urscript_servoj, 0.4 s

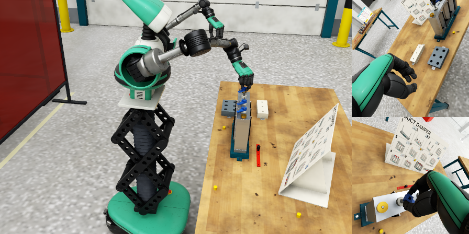R joints 123 9 -117 92 87 -87 119, 499 -13 259, 1 0 -100, 74 -67 0, 5, tips 15 33 124, 15 62 125, 7 45 63, -11 43 56, -22 41 51. L joints 130 109 -93 115 110 -91 -23, 314 430 356, -1 0 -100, -82 57 0, 8, tips 15 -36 124, 24 -58 125, 6 -58 126, -10 -40 66, -22 -39 59. Torso joints 345. Base. Camera 422 -1708 1012, -14 86 -49, 99 16 0
servoj([2.1460, 0.1620, -2.0341, 1.6058, 1.5232, -1.5214, 2.0743]) # right
rq_move(242) # right
set_thumb([0.015, 0.033, 0.124]) # right
set_index([0.015, 0.062, 0.125]) # right
set_middle([0.007, 0.045, 0.063]) # right
set_ring([-0.011, 0.043, 0.056]) # right
set_little([-0.022, 0.041, 0.051]) # right
servoj([2.2674, 1.9077, -1.6309, 2.0092, 1.9118, -1.5901, -0.3929]) # left
rq_move(235) # left
set_thumb([0.015, -0.036, 0.124]) # left
set_index([0.024, -0.058, 0.125]) # left
set_middle([0.006, -0.058, 0.126]) # left
set_ring([-0.010, -0.040, 0.066]) # left
set_little([-0.022, -0.039, 0.059]) # left
set_torso([0.345])
set_base([0.000, 0.000, 0.0000])

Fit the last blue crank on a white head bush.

servoj([2.1157, 0.1668, -2.0220, 1.6070, 1.4934, -1.5301, 2.0834]) # right
rq_move(255) # right
set_thumb([0.016, 0.041, 0.122]) # right
set_index([0.016, 0.054, 0.123]) # right
set_middle([0.007, 0.044, 0.063]) # right
set_little([-0.022, 0.041, 0.052]) # right
servoj([2.2666, 1.9085, -1.6323, 2.0093, 1.9112, -1.5886, -0.3941]) # left
rq_move(234) # left
set_index([0.024, -0.058, 0.126]) # left
set_middle([0.006, -0.059, 0.125]) # left
set_little([-0.021, -0.039, 0.060]) # left
set_torso([0.346])
